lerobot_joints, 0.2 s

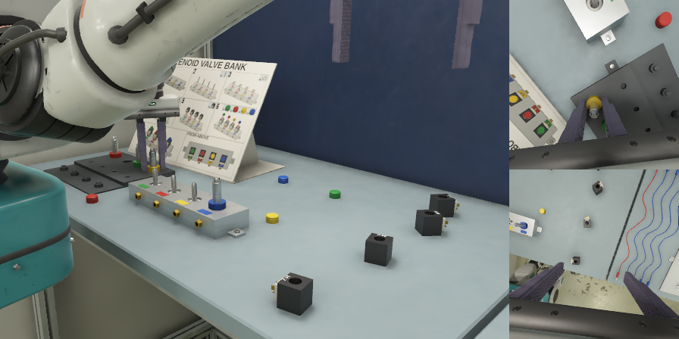R joints 163 63 -132 92 -61 115 -156, 360 -420 309, 0 0 -100, 0 -100 0, 128. L joints 96 34 -104 70 98 -82 -87, 574 247 15, 0 0 -100, -86 52 0, 31. Torso joints 357. Base. Camera -188 -635 339, 77 58 -28, 60 -80 1
{"right_j1.pos": 162.7, "right_j2.pos": 63.2, "right_j3.pos": -131.8, "right_j4.pos": 91.7, "right_j5.pos": -60.6, "right_j6.pos": 115.2, "right_j7.pos": -156.3, "right_grip.pos": 100, "left_j1.pos": 96.0, "left_j2.pos": 34.0, "left_j3.pos": -103.8, "left_j4.pos": 69.5, "left_j5.pos": 98.3, "left_j6.pos": -82.1, "left_j7.pos": -86.8, "left_grip.pos": 24, "t1.pos": 356.6, "forward.pos": 0.0, "left.pos": 0.0, "turn_left.pos": 0.0}

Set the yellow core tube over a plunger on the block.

{"right_j1.pos": 162.7, "right_j2.pos": 63.3, "right_j3.pos": -131.8, "right_j4.pos": 91.8, "right_j5.pos": -60.6, "right_j6.pos": 115.1, "right_j7.pos": -156.2, "right_grip.pos": 100, "left_j1.pos": 96.0, "left_j2.pos": 34.1, "left_j3.pos": -103.9, "left_j4.pos": 69.7, "left_j5.pos": 98.3, "left_j6.pos": -81.9, "left_j7.pos": -86.8, "left_grip.pos": 0, "t1.pos": 357.0, "forward.pos": 0.0, "left.pos": 0.0, "turn_left.pos": 0.0}
